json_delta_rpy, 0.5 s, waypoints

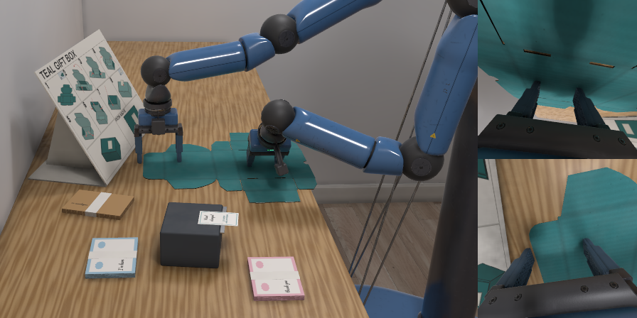R 686 -82 813, -2 0 -100, -100 -2 2, 88. L 426 -42 820, 2 -65 -76, 100 2 1, 59. Base. Camera 667 1430 1492, -11 -90 -41, -99 10 4

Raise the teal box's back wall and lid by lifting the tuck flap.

{"right": {"position": {"x": 1.0, "y": -0.8, "z": -10.1}, "rotation": {"roll": 1.0, "pitch": -0.1, "yaw": 0.0}, "grip": 0.74}, "left": {"position": {"x": 0.1, "y": -0.6, "z": -8.1}, "rotation": {"roll": 0.5, "pitch": 0.4, "yaw": 0.2}, "grip": 0.64}, "base": {"forward": 0.2, "left": 0.1, "turn_left": 0.0}}
